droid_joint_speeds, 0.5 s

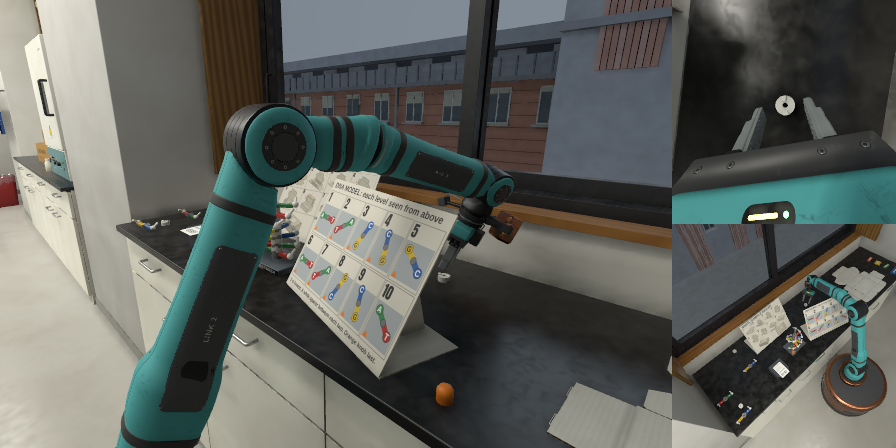R joints 6 19 88 19 83 60, 809 -9 857, -12 34 -93, 94 34 0, 54. Base. Camera 21 -566 1231, 58 76 -28, 79 -61 -1

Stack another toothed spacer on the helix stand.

[0.00, 0.00, 0.00, 0.00, 0.00, 0.00, 0.51, 0.000, 0.000, 0.000]
